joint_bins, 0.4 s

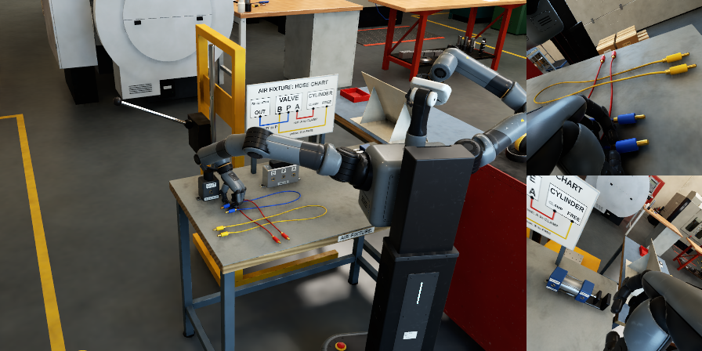R joints 112 96 -65 118 -74 88 -131, 405 -152 362, -2 4 -100, 100 7 -2, 12, tips 17 26 107, 26 67 109, 6 44 75, -13 40 67. L joints 81 96 -123 66 -49 95 22, 341 569 -2, -12 13 -98, 66 75 2, 0, tips 17 -33 106, 25 -55 107, 6 -44 73, -13 -40 65. Torso joints 597. Base. Camera -1375 718 1070, 87 -14 -48, -14 -99 3

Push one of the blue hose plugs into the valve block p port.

128 128 128 128 128 128 128 33 128 128 128 128 128 128 128 128 128 128 128 128 136 137 131 137 117 134 130 0 128 128 128 128 129 129 128 128 126 128 128 126 128 128 128 128
